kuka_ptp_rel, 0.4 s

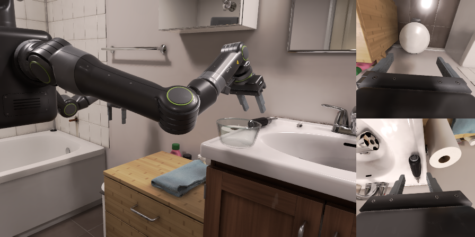R joints 32 66 86 57 -85 10, 600 -567 334, 57 -12 -82, 14 99 -5, 54. L joints 49 11 68 14 -115 8, 640 234 156, 0 0 -100, 0 100 0, 110. Torso joints 568. Camera -243 -932 479, 75 62 -21, 64 -77 3

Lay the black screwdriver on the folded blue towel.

R: PTP_REL {A1 1.92, A2 -4.80, A3 -4.94, A4 -4.76, A5 1.17, A6 -3.13}
L: PTP_REL {A1 0.03, A2 -0.01, A3 -0.07, A4 -0.02, A5 0.03, A6 -0.01}
